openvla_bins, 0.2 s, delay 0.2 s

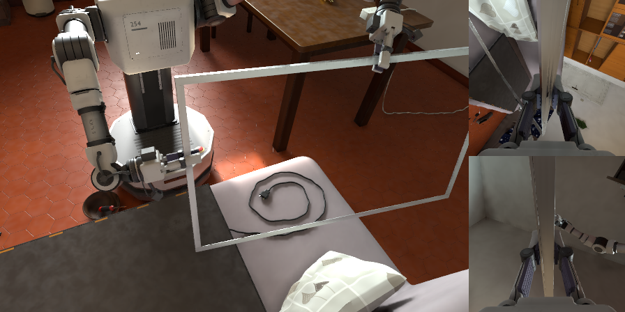R -103 1 842, 96 -23 15, -24 -48 84, 14. L 376 -236 838, -22 95 -24, 18 -20 -96, 12. Camera 1465, 7 -68 -73

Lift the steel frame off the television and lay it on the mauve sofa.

127 126 130 128 125 132 18 131 135 136 129 124 133 17
